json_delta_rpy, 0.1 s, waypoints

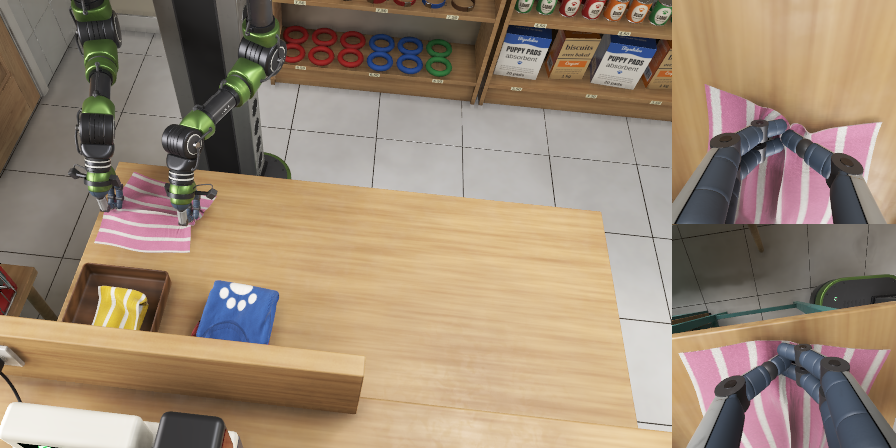R 462 -101 17, -4 1 -100, -100 -2 4, 0, tips 0 -1 144, 12 2 146, -12 1 146. L 459 106 15, -4 0 -100, 100 2 -4, 0, tips 0 6 142, 12 -6 144, -12 -7 144. Base. Camera 1303 588 1356, -55 -6 -83, -17 99 4

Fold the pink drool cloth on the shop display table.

{"right": {"position": {"x": -0.2, "y": -0.6, "z": 6.6}, "thumb": {"thumb_x": 0.0, "thumb_y": 16.1, "thumb_z": -9.3}, "index": {"index_x": 0.0, "index_y": -14.1, "index_z": -6.9}, "middle": {"middle_x": 0.0, "middle_y": -15.8, "middle_z": -8.2}}, "left": {"position": {"x": -0.2, "y": 0.1, "z": -0.7}, "rotation": {"roll": -0.4, "pitch": 0.0, "yaw": 0.0}, "thumb": {"thumb_x": 0.0, "thumb_y": -12.3, "thumb_z": -6.5}, "index": {"index_x": 0.0, "index_y": 9.3, "index_z": -4.7}, "middle": {"middle_x": 0.0, "middle_y": 10.5, "middle_z": -4.6}}, "base": {"forward": -0.2, "left": 0.7, "turn_left": 0.0}}
